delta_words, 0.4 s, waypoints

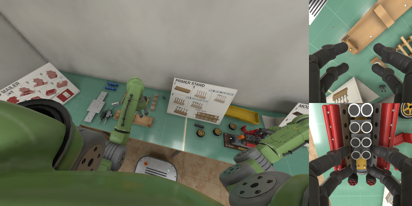R 654 707 162, 0 100 -1, 24 1 97, 34, tips 18 -24 146, 18 26 146, -18 21 146, -18 -22 146. L -89 656 337, 0 100 0, -50 0 86, 37, tips 18 26 146, 18 -27 147, -18 -27 147, -18 27 146. Base. Camera 848, 0 85 52, 100 0 0

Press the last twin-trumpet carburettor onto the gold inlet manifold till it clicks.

R left 41 up 37 away 14 ccw 2 open 4t500497500i500501500m500506500r500495500 L right 0 tipaway 0t500500500i500500500m500500500r500499500 B500500500
